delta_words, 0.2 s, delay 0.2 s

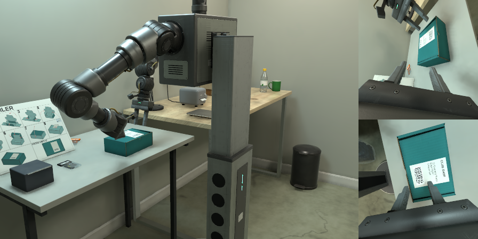R -210 435 1637, -14 97 -21, -85 0 53, 48. L -291 404 1426, -18 37 91, 29 91 -31, 60. Base. Camera 568, 0 25 97, 100 0 0

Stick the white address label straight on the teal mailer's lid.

R right 45 up 35 away 69 tipaway 0 open 12 L away 1 tipaway 0 B500500500
